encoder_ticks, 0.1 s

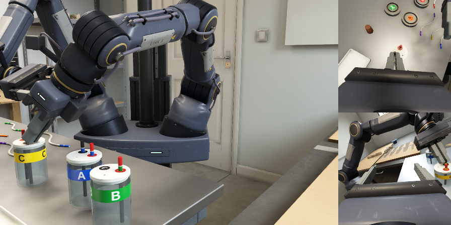R joints -12 23 -40 116 75 90 57, 419 -133 992, 22 97 -9, 91 -24 -34, 110. L joints -17 60 9 49 14 70 98, 588 -115 920, -11 -64 -76, -99 17 0, 5. Torso joints 407. Camera 1102 178 1067, -98 -8 -19, -8 100 0
1917,2304,1598,3370,2901,3073,2698,110,1854,2736,2151,2605,2210,2844,3161,5,407

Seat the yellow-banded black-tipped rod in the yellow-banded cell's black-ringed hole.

1917,2304,1598,3370,2901,3073,2698,110,1854,2736,2151,2604,2209,2845,3161,20,407
